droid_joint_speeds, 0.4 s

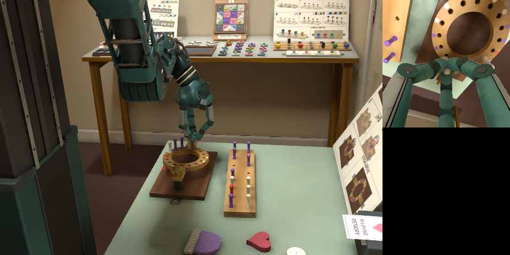R joints -95 23 73 -40 -99 -88, 115 424 100, 0 0 -100, -100 5 0, 1, tips 0 -8 152, 8 5 152, -8 5 152. Torso joints 805. Base. Camera 336 -643 595, -19 90 -40, 98 19 -5

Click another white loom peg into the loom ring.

[0.00, 0.00, -0.06, 0.01, 0.05, 0.04, 0.88, 0.000, 0.000, 0.000, 0.000, 0.000, 0.000, 0.000, 0.000, 0.000, 0.000, 0.000, 0.000, 0.000]
